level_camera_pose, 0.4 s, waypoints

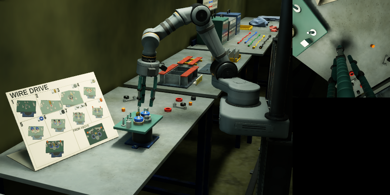R -5 595 1779, -9 100 2, -96 -9 26, 48. Base. Camera 699, 0 31 95, 100 -1 0
R499649695491600502404491526048 B500500500

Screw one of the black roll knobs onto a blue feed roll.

R499661699500600501403500524048
